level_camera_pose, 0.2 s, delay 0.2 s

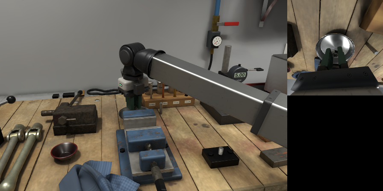R -36 351 721, 0 100 0, 84 1 54, 17. Camera 412, 0 40 92, 100 0 0
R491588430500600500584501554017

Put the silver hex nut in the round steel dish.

R491590431500600500584500554000
